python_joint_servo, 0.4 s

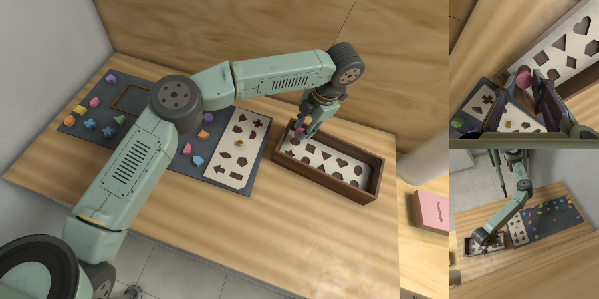R joints 1 103 93 58 77 94 -11, 786 -335 85, 0 0 -100, -75 -66 0, 31. Torso joints 617. Base. Camera 313 -213 660, 48 12 -87, 33 -94 5
arm.servo_j([0.022, 1.800, 1.623, 1.019, 1.348, 1.648, -0.201])
arm.gripper.move(0.031)
torso.move(0.617)
base.move(0.000, 0.000, 0.000)

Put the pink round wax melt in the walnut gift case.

arm.servo_j([0.007, 1.763, 1.639, 1.054, 1.367, 1.605, -0.214])
arm.gripper.move(0.000)
